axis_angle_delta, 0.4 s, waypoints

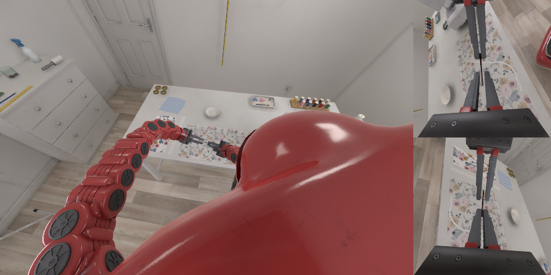R 461 -300 145, 81 11 -57, 45 -73 51, 4. L 509 -271 142, -26 -65 -71, -46 73 -51, 11. Camera 140 -43 844, 44 -32 -84, -59 -81 0

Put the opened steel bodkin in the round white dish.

right position: 0.0 0.0 0.0; gripper: 0.0
left position: 0.2 0.4 0.5; gripper: 2.2
